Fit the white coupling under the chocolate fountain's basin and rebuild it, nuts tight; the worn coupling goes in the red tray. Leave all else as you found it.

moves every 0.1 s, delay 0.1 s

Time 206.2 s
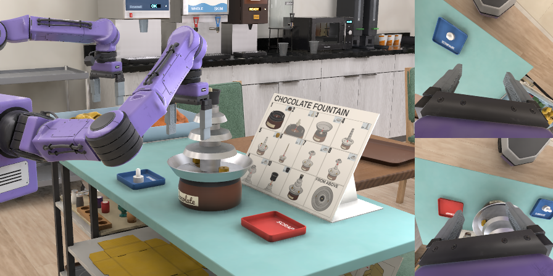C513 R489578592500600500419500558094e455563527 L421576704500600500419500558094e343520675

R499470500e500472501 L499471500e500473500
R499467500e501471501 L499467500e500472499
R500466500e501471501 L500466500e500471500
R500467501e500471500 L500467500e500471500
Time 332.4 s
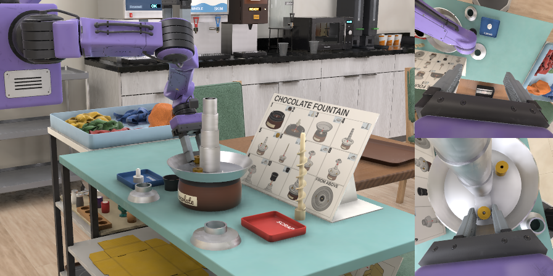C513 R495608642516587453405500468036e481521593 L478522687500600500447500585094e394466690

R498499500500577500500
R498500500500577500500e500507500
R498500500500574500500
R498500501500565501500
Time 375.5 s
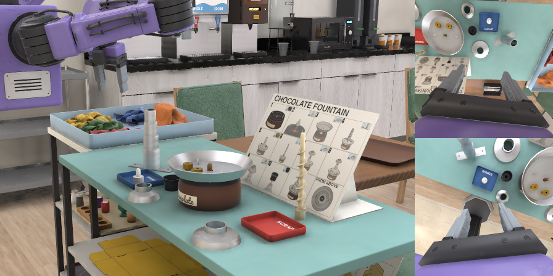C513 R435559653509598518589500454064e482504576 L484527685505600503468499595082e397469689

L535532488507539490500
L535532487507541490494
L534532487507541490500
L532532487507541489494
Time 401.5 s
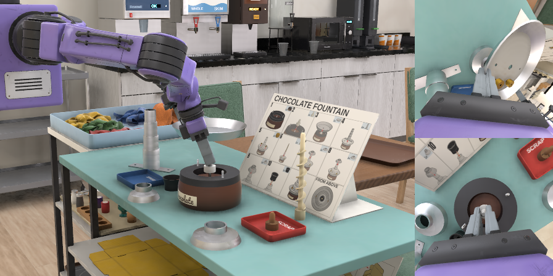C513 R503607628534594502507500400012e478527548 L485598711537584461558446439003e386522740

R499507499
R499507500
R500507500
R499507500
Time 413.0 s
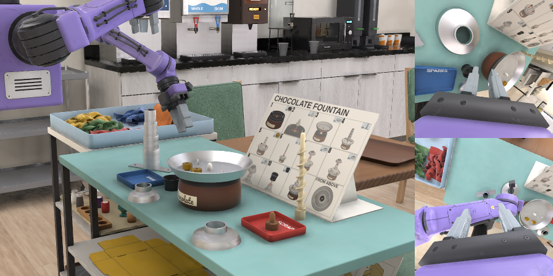C513 R452522710510598519589500454062e461494621 L486591681536584460557446438026e394515734

L512485571
L512484570
L511482570
L511482569
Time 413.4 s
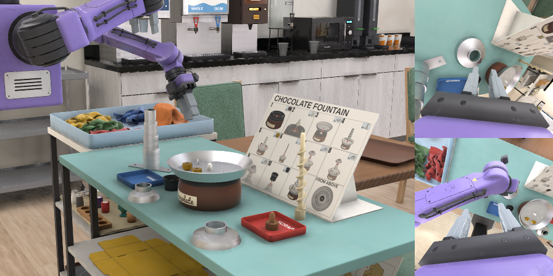C513 R452522710510598519589500454062e461494621 L490587704536584460557446438026e390518737

L510482565
L509484558
L507488545
L504492531
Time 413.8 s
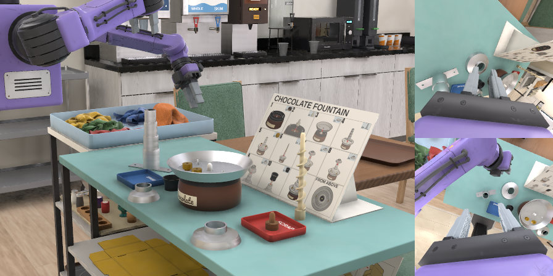C513 R452522710510598519589500454062e461494621 L494581725536584460557446438026e393520735

L503495517
hold
hold
hold
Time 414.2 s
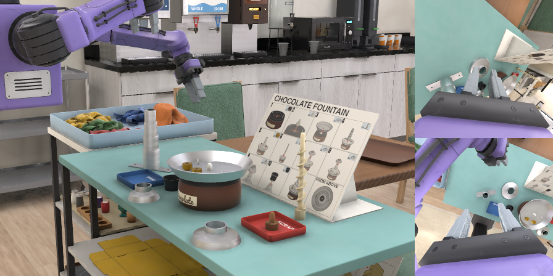C513 R452522710510598519589500454062e461494621 L495579731536584460557446438026e394520733

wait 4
L500500500
hold
hold
hold
R500504500
R500511500
R501526501
R502541502e510522501
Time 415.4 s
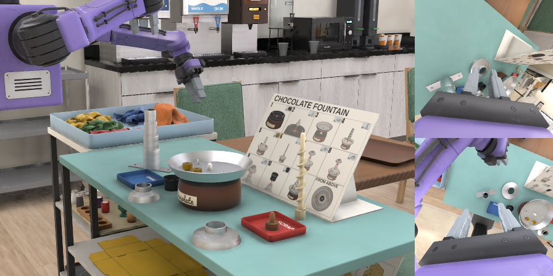C513 R452524710510598519589500454062e462495621 L495579731536584460557446438026e394520733

R502555503e513532499
R503565503e513537500
R502570503e512539498
R502572503e509540500
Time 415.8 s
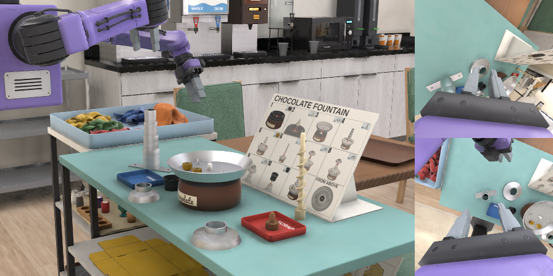C513 R453542711510598518589500454062e466506620 L495579731536584460557446438026e394520733

R501572503e506540501 Le498504500
R502571503e504538500
R502568503e501536500
R502562503e499532502
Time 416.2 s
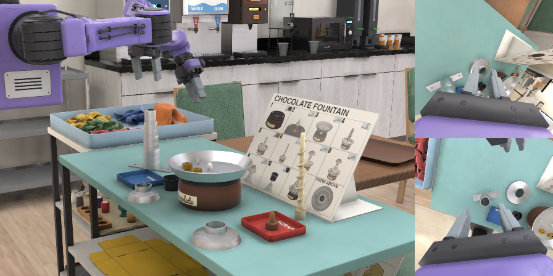C513 R454565712510598518589500454062e467519620 L495580731536584460557446438026e394522734

R501547502e499524500
R500532501e499519499
R500518500e499510501
Re500506499
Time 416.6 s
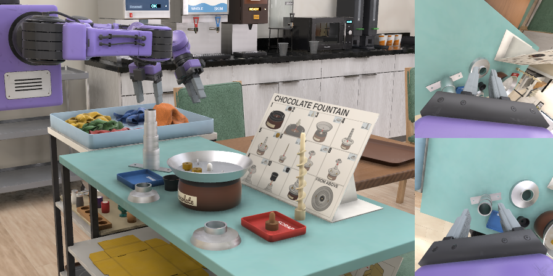C513 R454580713509598518589500454062e467526621 L495579731536584460557446438026e394522734

hold
hold
hold
R500500500
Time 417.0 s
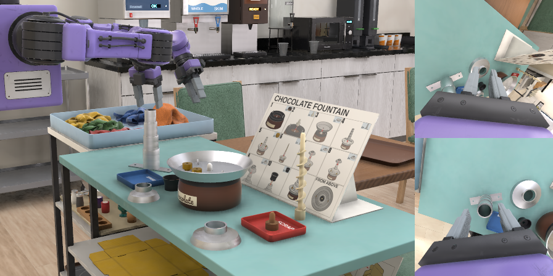C513 R454582713510598519589500454062e467526621 L495579731536584460557446438026e394522734

R501502500
R501504501
R502506501500501500500
R501507501
R501507500
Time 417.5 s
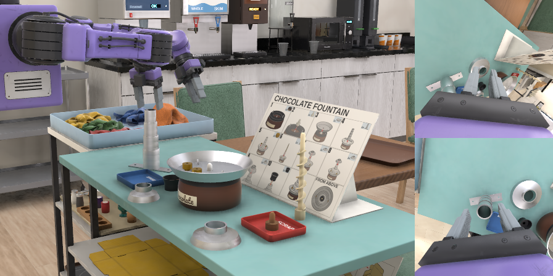C513 R455583713510598518588500453062e467527621 L495579731536584460557446438026e394522734

R500508500
R500507500
R500508500
R500507500
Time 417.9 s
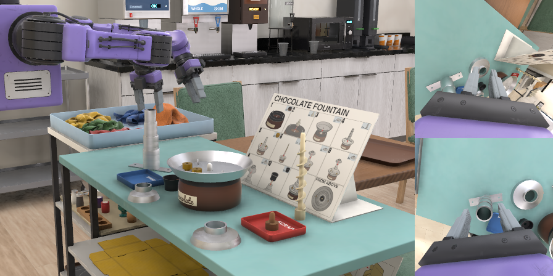C513 R455586713510598518588500453062e467528621 L495579731536584460557446438026e394522734

R500508500
R500507500
R500508500
R500507500
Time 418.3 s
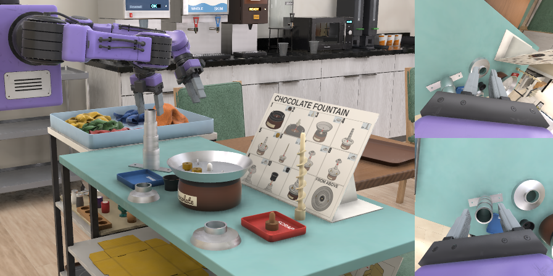C513 R455588713510598518588500453062e466529621 L495579731536584460557446438026e394522734

R500508500
R500507500
R500508500
hold
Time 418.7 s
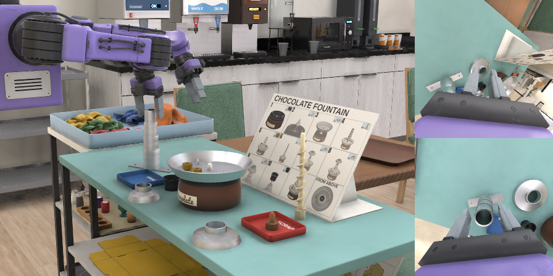C513 R455591713510598518588500453062e466530621 L495579731536584460557446438026e394522734

R499504499
hold
R500500499500500500464
R500500500
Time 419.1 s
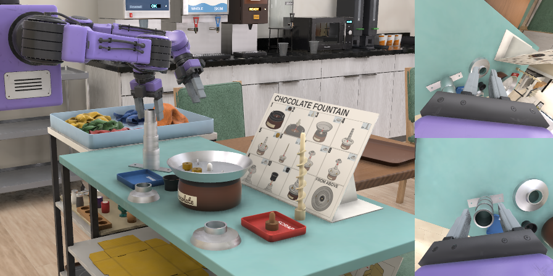C513 R455592713510598518588500453050e466530621 L495579731536584460557446438026e394522734

Re499504500
hold
hold
hold
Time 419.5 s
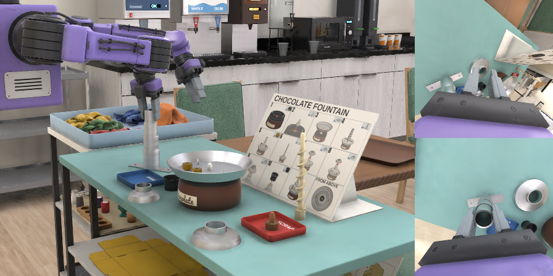C513 R455592713510598518588500453038e466531621 L495579731536584460557446438026e394522734

hold
hold
R500500500
hold
R501500500
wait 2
R501494500
R501487498
R505474492500501500500
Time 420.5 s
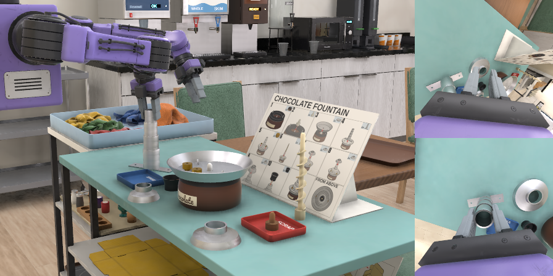C513 R455591713510598518588500453038e466530621 L495580731536584460557446438026e394522734

R509463483500503500500e515481484
R517457470500506500500e522477474
R523457459500508500500e527478461
R529458451500509500500e528476455
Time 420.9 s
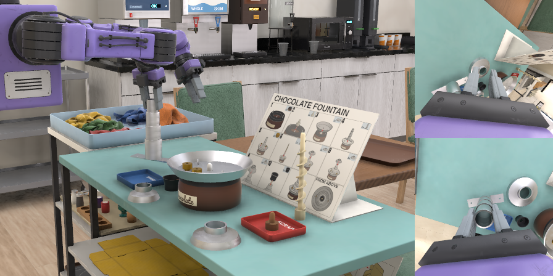C513 R459579705510598517586500449038e472524614 L495579731536584460557446438026e394522734

R531460448500509500500e525477451
R531461447500509499500e522476449
R531462446500510499500e518478449
R532464445500510500500e515481446
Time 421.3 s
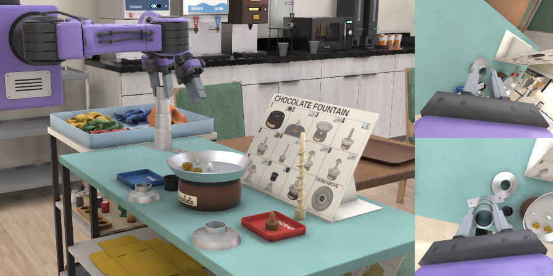C513 R469567689512598516580500440038e480517598 L495580731536584460557446438026e394522734

R533468444500511500500e512485443
R534473442500511500500
R535479440500511500500
R535485438500511500500
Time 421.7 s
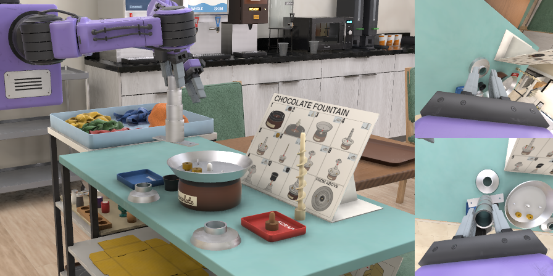C513 R480558670514598515572500431038e483512579 L495580731536584460557446438026e394521733

R536491437500511500500e497499438
R536496437500512500500e494506441
R536500437500512500500
R536503438500512500500
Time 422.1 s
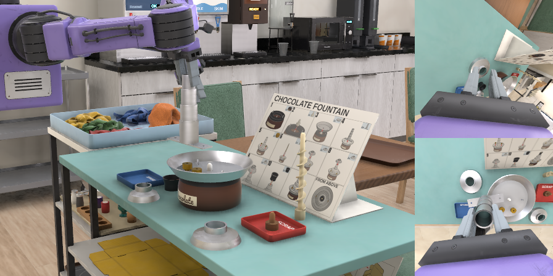C513 R492556650515598513563501422038e482513560 L495579731536584460557446438026e394522734

R535505440500511500500
R530506447499509500500
R524507457499508500500
R515510472
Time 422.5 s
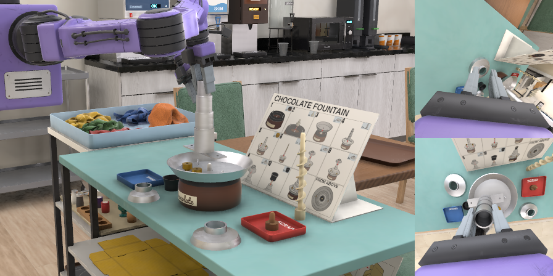C513 R502558633517598511554500416038e477514545 L495579731536584460557446438026e394522734

R508512485
R503512494
R500510498500501500500
R499507499
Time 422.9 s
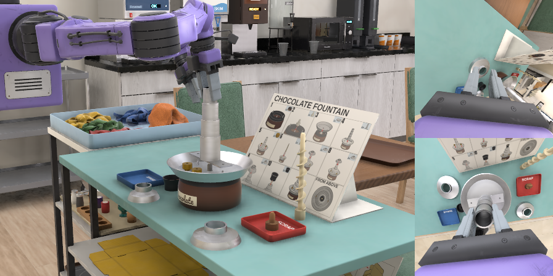C513 R504562629517598510552500415038e475516542 L495580731536584460557446438026e394522734

R499504500
hold
R500500500
hold
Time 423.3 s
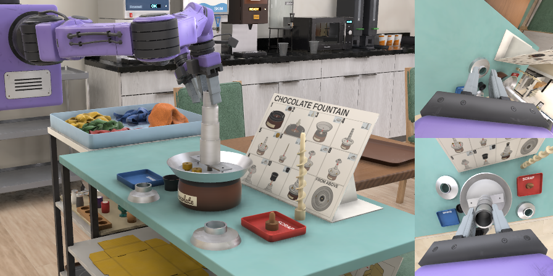C513 R504564629517598510552500414038e475516542 L495580731536584460557446438026e394522734

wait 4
R499498500
hold
hold
R498498500
hold
R498499500
R498500500
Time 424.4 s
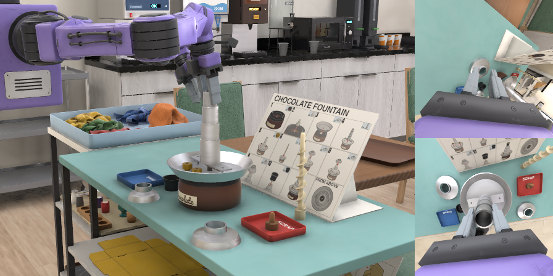C513 R504564629517598510552500414038e475516542 L495580731536584460557446438026e394522734

R498502500
R499504500e500505499
R499506500
R499506500
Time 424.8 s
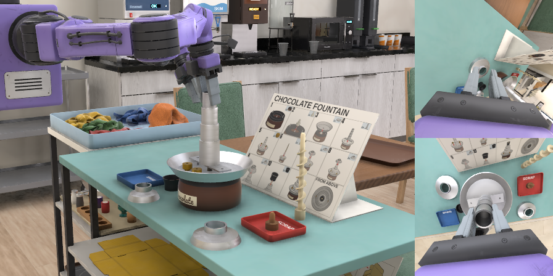C513 R504565629517598511552500414038e475517541 L495580731536584460557446438026e394522734

R499506500
R499506500
R499506499
R499505499
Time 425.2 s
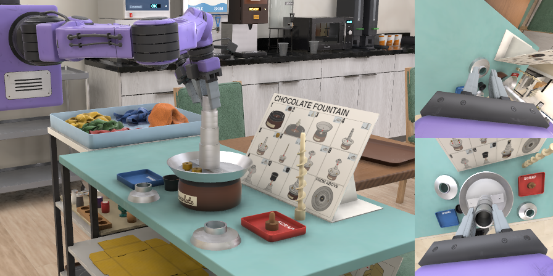C513 R504568629517598510552500414038e475518541 L495580731536584460557446438026e394522734

hold
hold
hold
R500500500500499500526
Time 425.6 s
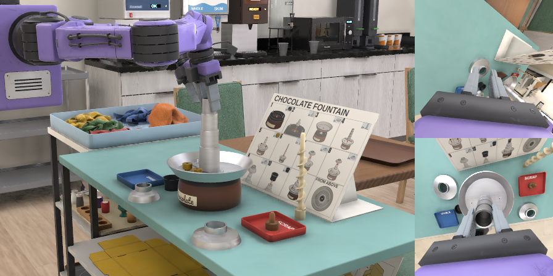C513 R504569629517598511552500414038e475518541 L495580731536584460557446438026e394522734

hold
hold
hold
R499500500
R499495499
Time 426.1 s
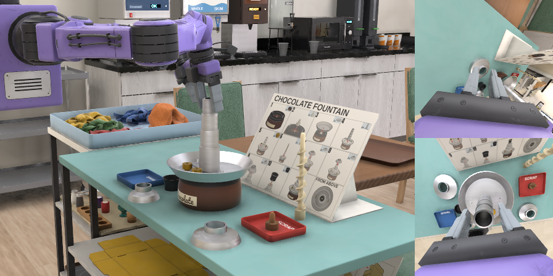C513 R504569629517598511553500415064e475519541 L495579731536584460557446438026e394522734

R497488498
R495474497500501500500
R492463496500502499496
R489459497501507497500
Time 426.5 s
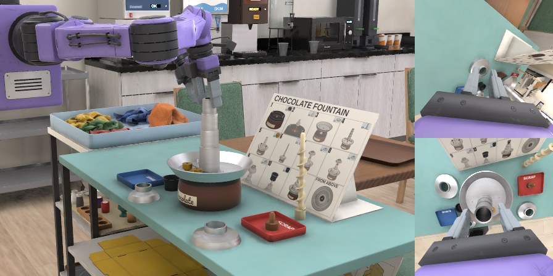C513 R502562628518598511552500414062e475516540 L495580731536584460557446438026e394522734

R486464498501512494492
R483475501502520491500e500489501
R482487503502525488495e503493506
R482506503503527487500
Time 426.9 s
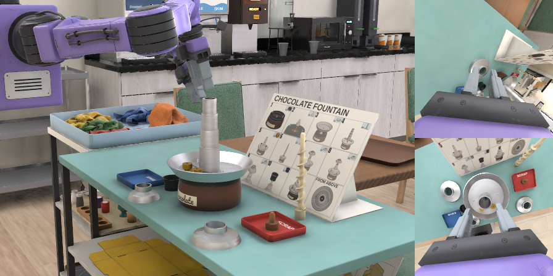C513 R497553628528596508535498406049e474512541 L495579731536584460557446438026e394522734

R483523503503526487496
R484542502502524489500
R485554502502522490497
R487562501502519491500
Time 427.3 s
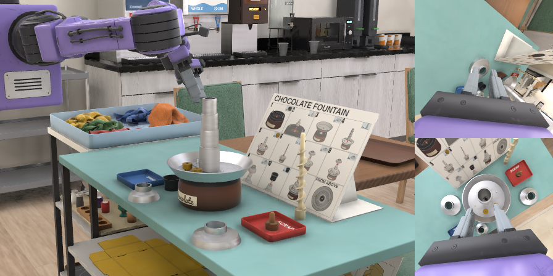C513 R492563629542591501507497400042e477513545 L495579731536584460557446438026e394522734

R489565502502516492500e510521521
R490567501502512494500e508526520 Le500501500
R492567501502509496500e506529518
R495563500501506497500e504529515
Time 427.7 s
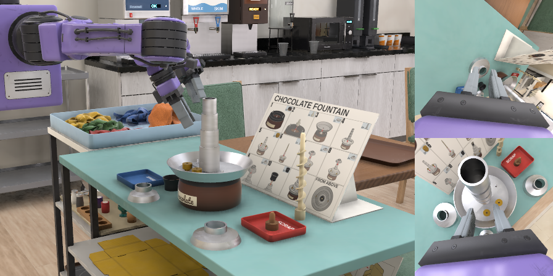C513 R489585629549587495491499400042e480521551 L495580731536584460557446438026e394522734

R497556500
R498543500
R499530500
R500516500
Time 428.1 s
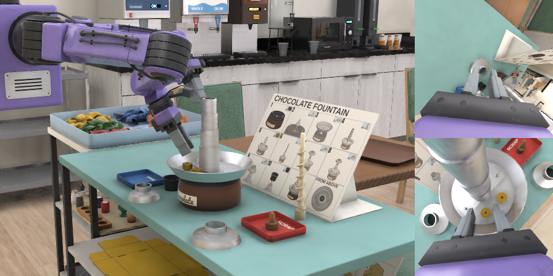C513 R488601629550587494488499401042e480527555 L495580731536584460557446438026e394522734

R500508499
hold
R500501500
hold
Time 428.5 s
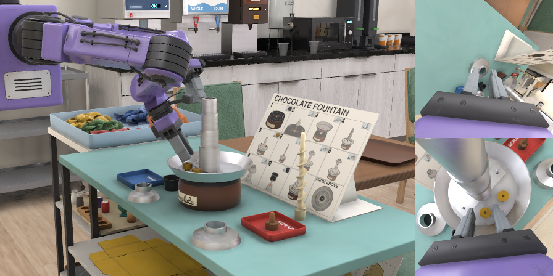C513 R488603629550587494488500401042e480528555 L495579731536584460557446438026e394522734

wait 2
R500500500
R500502499
R499504499
R499507499
R499507499
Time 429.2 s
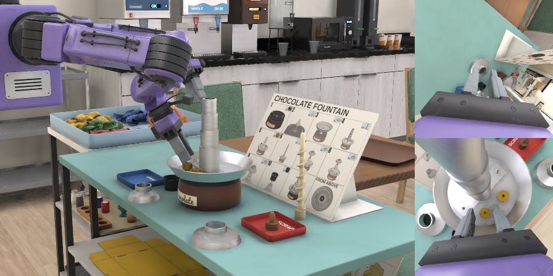C513 R488604629550587494488500401042e480529555 L495579731536584460557446438026e394522734

R500508500
R500507500
R500508500
R500508500
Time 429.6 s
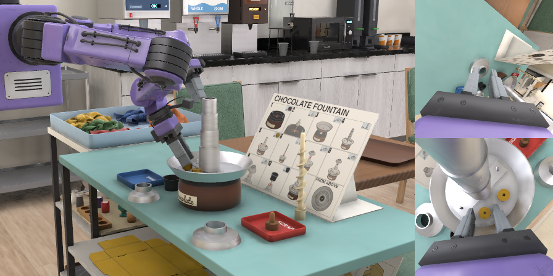C513 R488606629550587494488500401042e480529556 L495579731536584460557446438026e394522734

R500508500
R500507500
R500506500
hold
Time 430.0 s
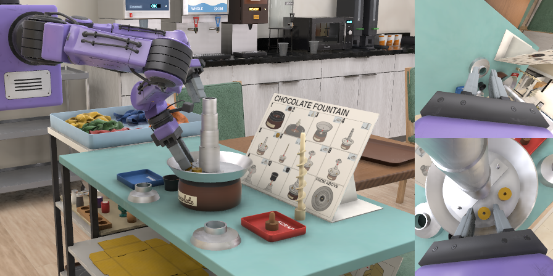C513 R488609629550587494488500401042e480530557 L495579731536584460557446438026e394522734

hold
R500500500500500500476
hold
hold
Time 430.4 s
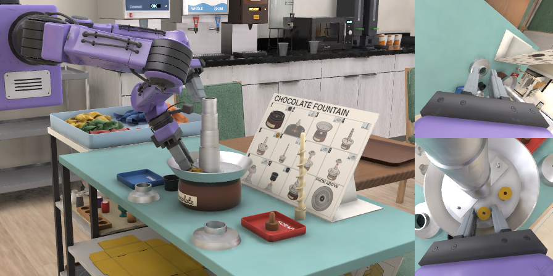C513 R488609629550587494488500401025e480530557 L495579731536584460557446438026e394522734

hold
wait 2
R499493500500500500490e499501496
R499485500
R498471502
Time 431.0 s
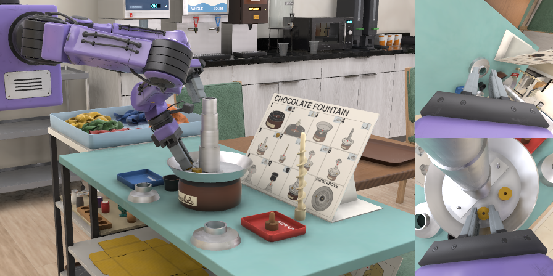C513 R488608629549587494488500401025e480531556 L495579731536584460557446438026e394522734

R495462506
R486464517
R479474527500500500500e508490529
R478489534e508497540
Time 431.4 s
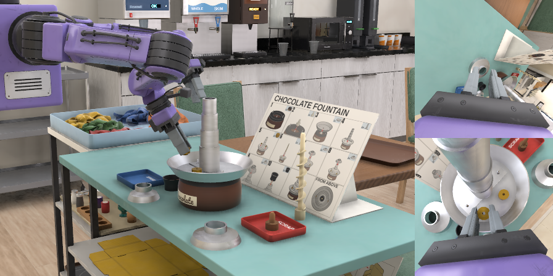C513 R485597633550587494488500401025e481526559 L495579731536584460557446438026e394522734

R485499534e505504540
R504505526
R523508515
R537509505
